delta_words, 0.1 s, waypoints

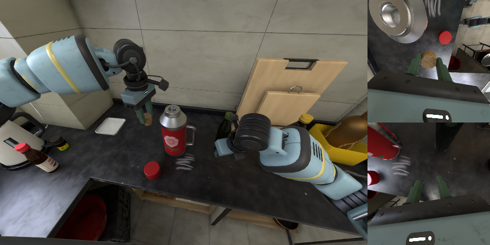R 153 416 270, -7 94 33, 98 0 22, 38. L -141 300 354, 1 100 0, -36 0 -93, 39. Base. Head 3 43. Camera 572, 0 68 73, 100 0 0

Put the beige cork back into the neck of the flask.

R right 0 tipaway 0 L right 37 up 46 away 21 tipaway 0 close 10 B500500500 E499500
